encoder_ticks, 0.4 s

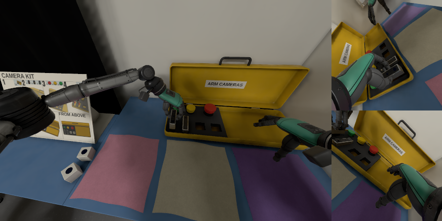R joints 2 29 24 144 42 -85 5, 438 -287 868, 21 5 -98, 96 15 21, 96, tips 15 -12 123, 21 106 124, 4 106 125, -13 107 122, -28 104 102. L joints 96 38 -86 89 109 -62 -46, 540 38 840, 1 0 -100, 0 100 0, 20, tips 14 -29 124, 23 -65 125, 6 -65 125, -10 -43 56, -22 -42 51. Torso joints 162. Base. Head 8 30. Camera 191 13 1207, 72 12 -69, 14 -99 -3
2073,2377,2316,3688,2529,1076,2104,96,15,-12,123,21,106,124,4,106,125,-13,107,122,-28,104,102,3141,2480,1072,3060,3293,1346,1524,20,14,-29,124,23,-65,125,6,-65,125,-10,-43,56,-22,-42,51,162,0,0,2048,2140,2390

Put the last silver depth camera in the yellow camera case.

2073,2377,2316,3688,2529,1076,2104,96,15,-12,123,21,106,124,4,106,125,-13,107,122,-28,104,102,3131,2486,1078,3059,3302,1351,1513,6,15,-50,117,22,-54,122,6,-53,121,-11,-43,55,-21,-42,51,162,0,0,2048,2139,2390
